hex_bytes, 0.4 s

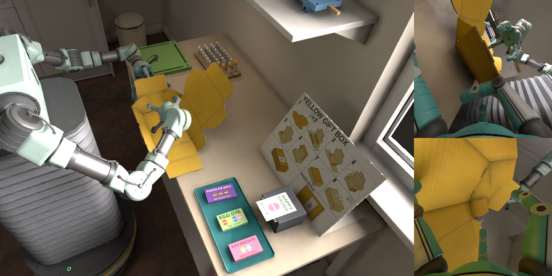R -165 940 1007, -32 53 79, -22 -85 48, 138, tips 0 -105 130, 55 32 147, -55 32 147. L -237 956 1179, 51 20 -84, 11 -98 -17, 142, tips 0 -30 103, 96 -56 128, -88 -51 134. Base. Camera 1036, 1 74 67, 100 -2 0

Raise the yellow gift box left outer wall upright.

8008008008008008000038007C87E28008008008008008007BF7DE9EB72A6938360008008508318008008007BC7DC7D2800800800
